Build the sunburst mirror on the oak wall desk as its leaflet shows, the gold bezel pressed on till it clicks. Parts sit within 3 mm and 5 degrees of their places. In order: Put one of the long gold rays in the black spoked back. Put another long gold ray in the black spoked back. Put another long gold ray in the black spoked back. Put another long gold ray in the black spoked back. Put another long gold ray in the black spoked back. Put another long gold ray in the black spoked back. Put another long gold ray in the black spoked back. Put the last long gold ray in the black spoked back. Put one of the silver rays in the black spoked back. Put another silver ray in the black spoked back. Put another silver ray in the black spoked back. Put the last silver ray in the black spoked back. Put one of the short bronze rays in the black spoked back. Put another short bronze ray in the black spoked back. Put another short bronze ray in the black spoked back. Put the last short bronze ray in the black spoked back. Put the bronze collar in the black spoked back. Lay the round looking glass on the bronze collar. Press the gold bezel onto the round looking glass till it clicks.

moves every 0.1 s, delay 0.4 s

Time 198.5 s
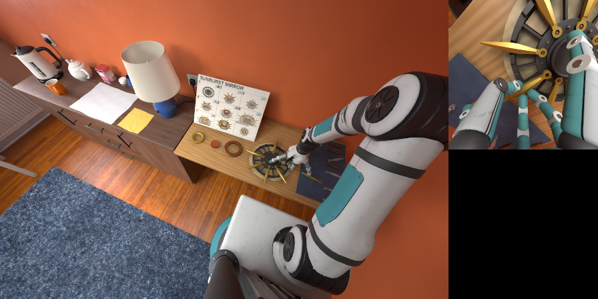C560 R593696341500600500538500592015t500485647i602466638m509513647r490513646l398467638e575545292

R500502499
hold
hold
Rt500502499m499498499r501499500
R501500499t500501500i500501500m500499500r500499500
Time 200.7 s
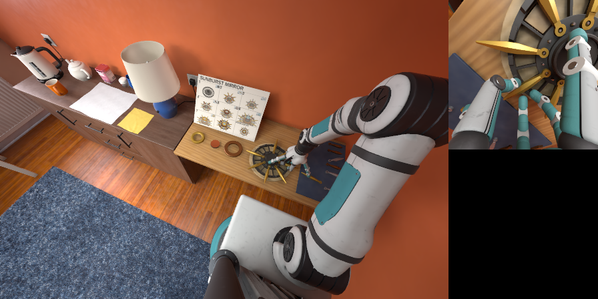C560 R593698342502600499538500592025t500480647i604466637m512517647r488516647l398467638e575547294

R501489498t500494500i507498494m504505500r496506500l492497494
R501487498500498500500t500496499i507498495l494498494
R504489497500491500500i505499496l496499496
R508494494500482500500i503499497l496499496
R512498492500472500500l496499496
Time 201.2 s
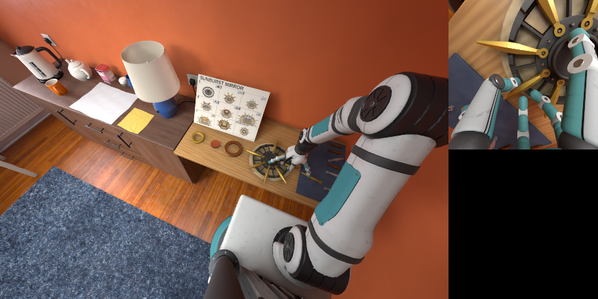C560 R593697342502600499538500592029t500477647i604466636m513518647r487517647l395466636e575547293

R515499490499463501500
R517499488499458501500i501500499
R518499488499456501500i501500500
R518499488500456500500
R517499489500457500500
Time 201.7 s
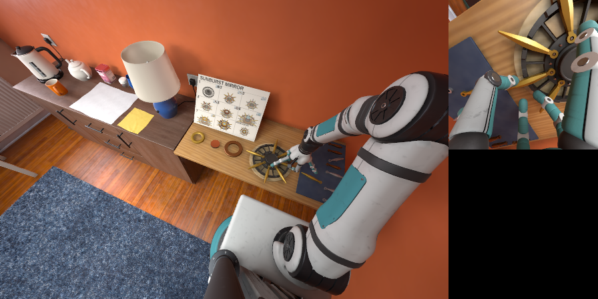C560 R595693340503600499519500598038t500473646i611464630m516522647r484522647l391465633e576544290

R517499488499457500500
R517500488499456500500
R517500488500456501500
R517499488500457501500
R518499488500457500500
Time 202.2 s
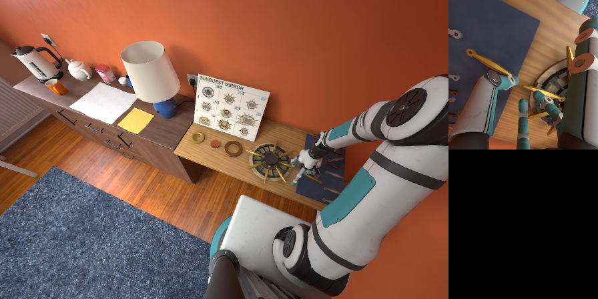C560 R605693334501600500435501576038t500473646i613463629m516522647r484522647l391465633e580543287

R517499489500456500500
R516503490500460500500
R513509491500467500500
R509511493500476500500
R505510496500486500500
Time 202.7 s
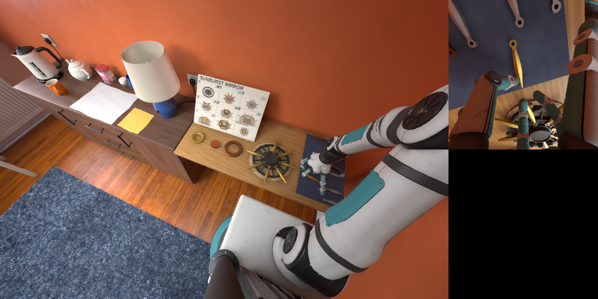C560 R615693328500600500400500503038t500473646i613463629m516522647r484522647l391465633e585544284

R502507497
R501502499500499499500
hold
hold
hold
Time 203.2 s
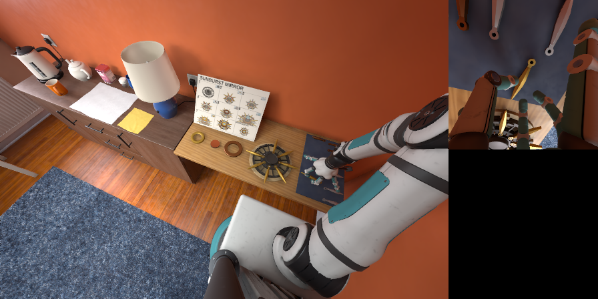C560 R621698324499600500413499450038t500473646i613463629m516522647r484522647l391465633e590546285

R499503499
R499506499501499500500
R499508499
R499508499
R500507500
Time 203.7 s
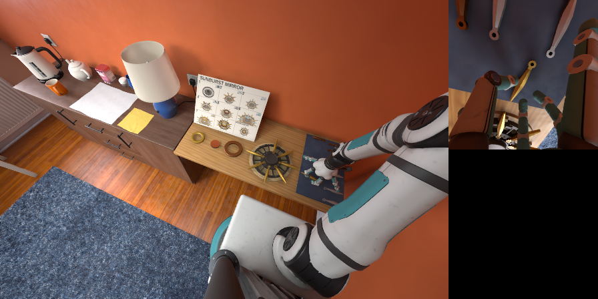C560 R621698324500600500414500449038t500473646i613463629m516522647r484522647l391465633e591547285

R500505499
hold
hold
hold
Rt500503500m497496499r503497499
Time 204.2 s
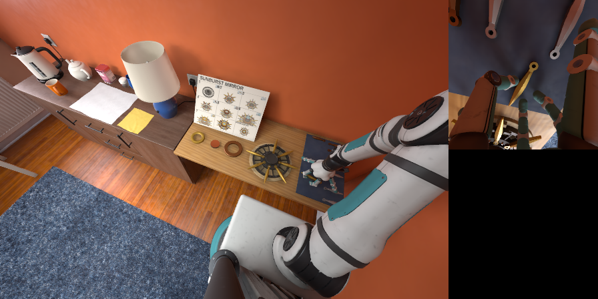C560 R621702324500600500414500449038t500473646i613463629m516522647r484522647l391465633e592549288

Rt500507500m497495499r505494499
Rt500510500m497495500r505494500
Rt500505500m497496500r502496500
Rt500504500m497496500r502496500
Rt500501500m499499500r500499500
Rt500504498i498501501m499499498r502497498l498499498
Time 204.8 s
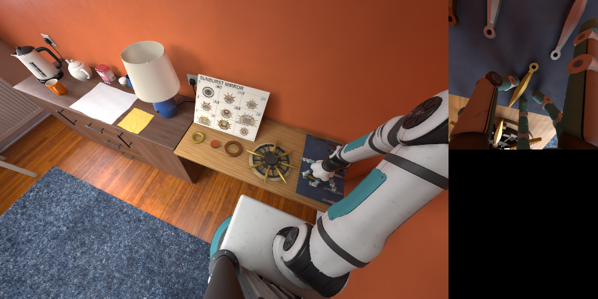C560 R621703324500600500414500449033t500476646i613463629m514520646r486520646l391465633e593549288

Ri496501503m499499499l499500499
Rt500504498i496501504m499498499r502497498l501500500
Ri495502504l501500501
Ri495502504
Ri495502504
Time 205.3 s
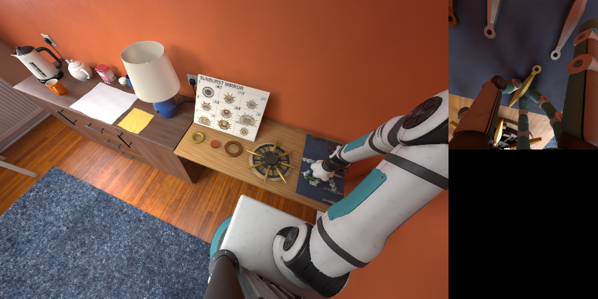C560 R621703324500600500414500449022t500482647i612464630m511515646r488516647l391465633e593549288

Ri496501503l499500499
Ri499500501
Rt500500499i502499498r500501500l501500501
R500500499t500499500m500501500
R500501499m501501500r499501500
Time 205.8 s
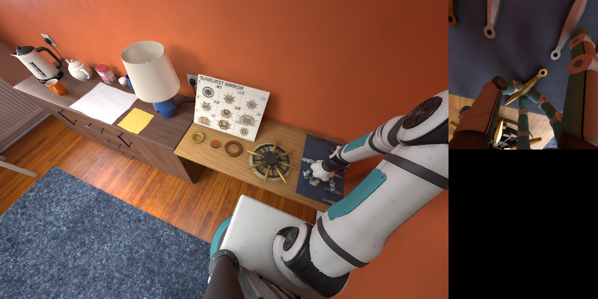C560 R621703324500600500414500449017t500485645i605466636m510514645r490514645l393465635e593549288

R500501500
hold
R500500499t500499500
hold
hold
hold
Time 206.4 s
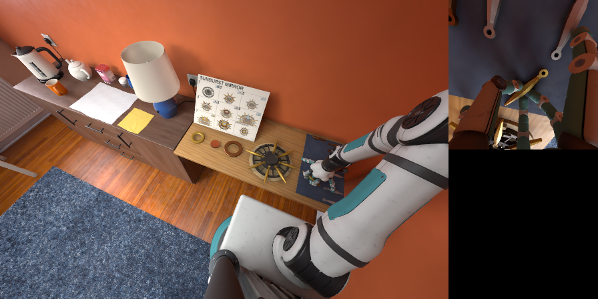C560 R621704324500600500414500449019t500484645i606465635m511514645r489515645l394465635e593550288

Rt500500501i507498495m499500501r500499501l493498494
Rt500502501m498498501r501498501
Rt500502501
Rt500503501m498497501
Rt500501499m499499499r501498499
Rt500502498i498501502l502501502
Rt500504498i497501503m498497498r503496498l504501503
Ri496501503m498498499l504502504
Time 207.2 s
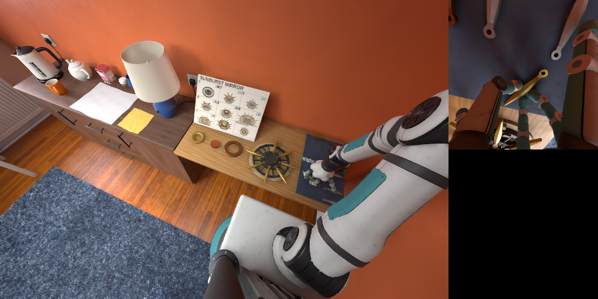C560 R621704324500600500414500449019t500484646i612464630m511514646r489515646l389464631e593550288

Ri497501503r502496499l503501503
Rl504502503
Ri497501503m499498499l502501502
R500496499i498501502l502500501
R500488499i499500500l503500502
R500480499l501500501
R499474499r502496498l502501502
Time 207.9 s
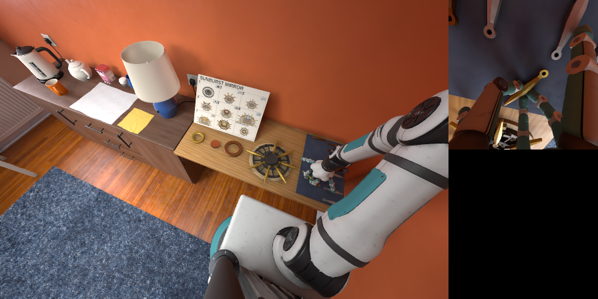C560 R621704324500600500414500449016t500485646i608465634m509513646r490515647l393465634e593550288

R494477504500501500500
R486488511m500498500l499500499
R474497520500502501500
R462500531500503501500
R453500538500503500500
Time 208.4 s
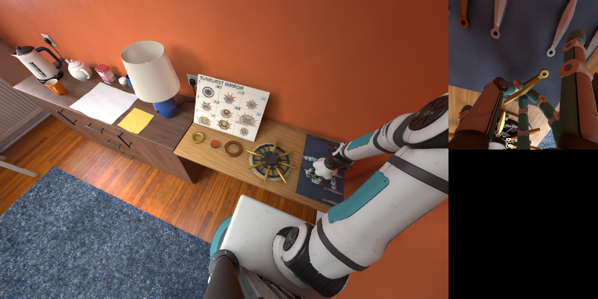C560 R621696324500600501414500449016t500485646i603467638m509513646r490514647l395466636e589545283

R448499541500503500500
R447499541500504500500
R447499542501504501500
R447499542501504501500
R447499542501504501500
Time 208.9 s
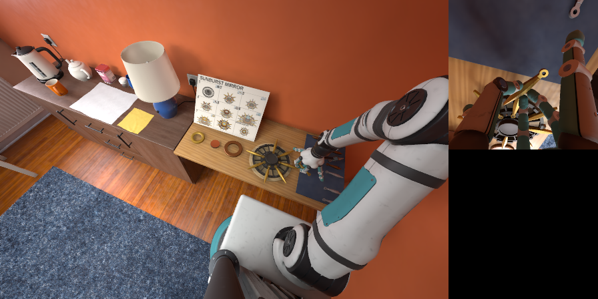C560 R604693338500600500412500452016t500485647i602467638m509512647r490514647l397467638e580545289

R452501538501503501500
R460503532501502501500
R472504523500502501500
R485504512
R494503504
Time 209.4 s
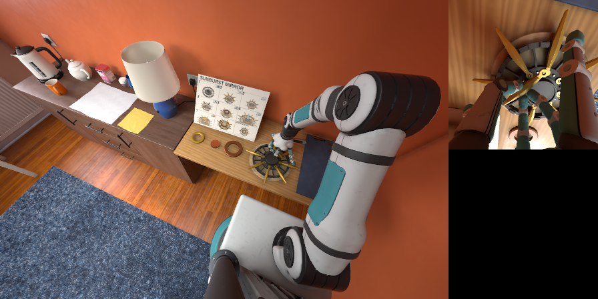C560 R577693359501600500409501459016t500485647i602467638m509512647r490514647l397467638e566550300

hold
R500499499
R501499499501500500500
hold
hold
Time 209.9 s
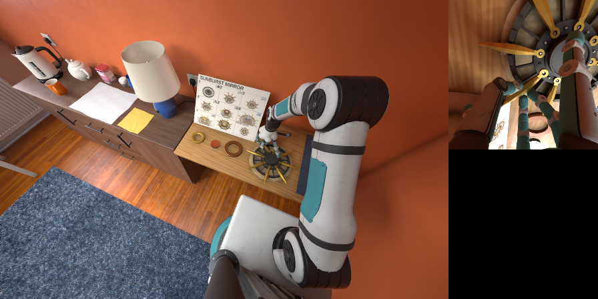C560 R561696373500600500408500462016t500485647i602467638m509512647r490514647l397467638e559556306

R501500499501505501500
R501502499501509501500
R501504498501508500500
R501505498501505500500
R501504499
